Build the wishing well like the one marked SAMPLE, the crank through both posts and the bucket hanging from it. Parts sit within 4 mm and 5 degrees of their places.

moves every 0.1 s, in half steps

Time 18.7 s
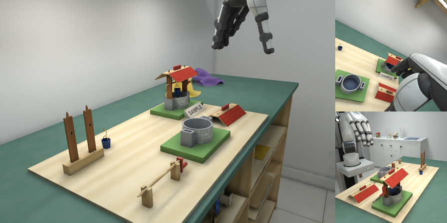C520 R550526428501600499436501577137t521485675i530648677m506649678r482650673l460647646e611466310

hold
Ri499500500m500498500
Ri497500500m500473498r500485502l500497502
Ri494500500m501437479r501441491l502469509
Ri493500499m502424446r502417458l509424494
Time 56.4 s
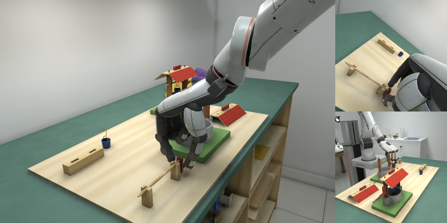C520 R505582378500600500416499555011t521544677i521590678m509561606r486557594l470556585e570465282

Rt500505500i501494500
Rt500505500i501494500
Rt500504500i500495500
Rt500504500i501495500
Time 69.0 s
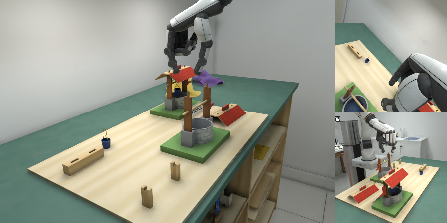C520 R510541430498600500404498527023t521535677i521597678m509561605r486557593l469555584e562474324

R405514472500470500500
R407526472500470500500
R410530471500470502500
R410536471500470502500
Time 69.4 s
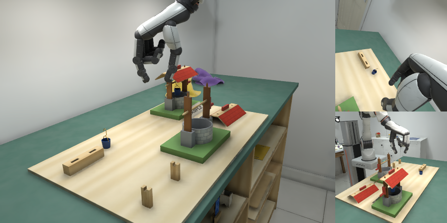C520 R489546424499600500400499504023t521535677i521597678m509561605r486557593l469555584e555478330

R415542472500472502500
R417548472500472500500
R419552474500470500500
R423554475500470502500
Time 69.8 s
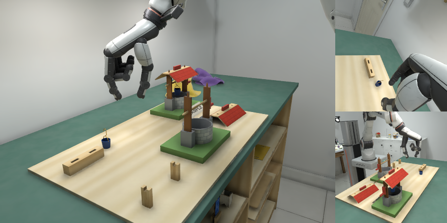C520 R471556419501600500402500482023t521535677i521597678m509561605r486557593l469555584e545485337

R428558476500472502500
R439554480500476502500
R451550481500478502500
R471536488500484502500
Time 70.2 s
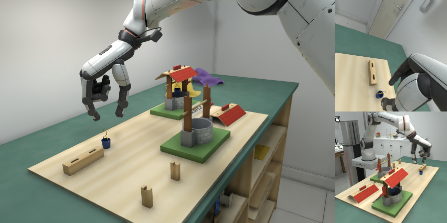C520 R457568415500600500407500463023t521535677i521597678m509561605r486557593l469555584e536494343

R484526493500490502500
R493512497
hold
R502498498
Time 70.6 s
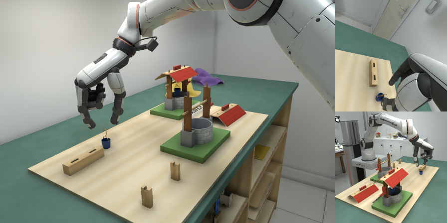C520 R454572414500600500409500458023t521535677i521597678m509561605r486557593l469555584e535496344

R502498498
hold
hold
hold
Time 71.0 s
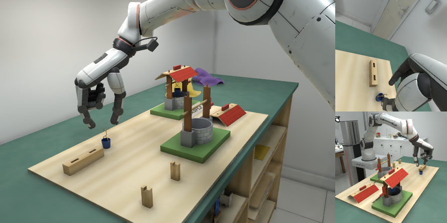C520 R454572414500600500409500458023t521535677i521597678m509561605r486557593l469555584e535496344

hold
hold
hold
hold
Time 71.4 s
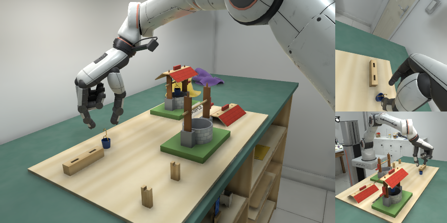C520 R454572414500600500409500459023t521535677i521597678m509561605r486557593l469555584e535496344

hold
hold
hold
hold
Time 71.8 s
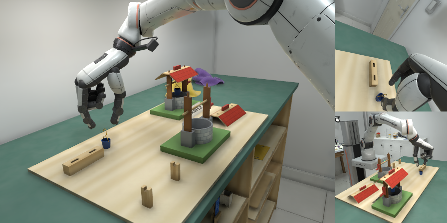C520 R454572414500600500409500459023t521535677i521597678m509561605r486557593l469555584e535496344

hold
hold
hold
R502510500t500502500i500497500
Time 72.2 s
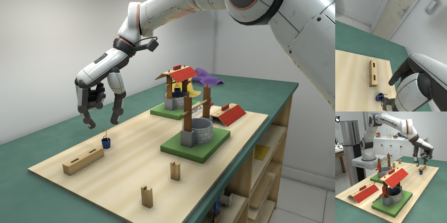C520 R454572414500600500409500459023t521535677i521597678m509561605r486557593l469555584e535496344

R502524502i500497499l501500500
R503536504t500503499i500496499m500500498r500501498l501500498
R501538504t500501500i500498500m500500501r499500500l501500500
R502540500t500501500i500498500m500500499r500500499l500500499
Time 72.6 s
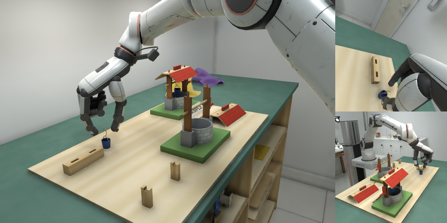C520 R455579415500600500409500458018t521538676i522594678m509561604r486557592l470555583e534498345

R502538500t500501500m500500498r500500498l500500498
R502530498t500501500i500501500m500501501r500500501l500500501
R502522500
R502510498
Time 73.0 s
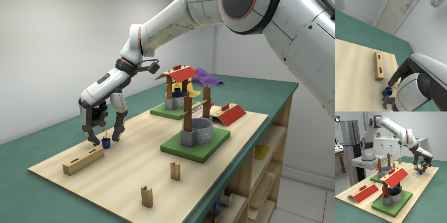C520 R455586415500600500409500458018t521539676i522594678m509562605r486557593l470555584e534499346

hold
hold
Rt500502500i500498500
Rt500504500i500496500
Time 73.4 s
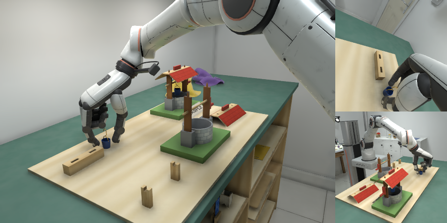C520 R455587415500600500409500458018t521539676i522594678m509562605r486557594l470555584e534499346

Ri500495500
Rt500504500i500495500
Rt500503500i500495500
Rt500503500i500495500
